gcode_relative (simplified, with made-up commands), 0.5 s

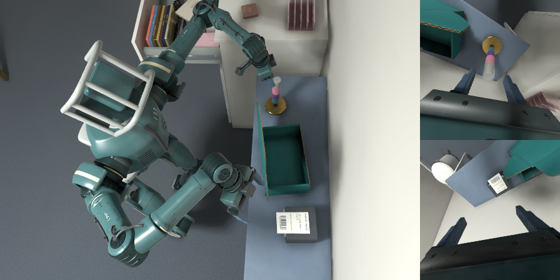R 523 -91 386, 44 0 -90, 0 100 0, 110. L 389 423 238, 24 16 -96, -55 84 0, 62. Base. Camera 653 -362 1456, -27 34 -90, 91 40 -13

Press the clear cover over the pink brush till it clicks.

T2 G91 G1 X-41.8 Y-23.7 Z21.6
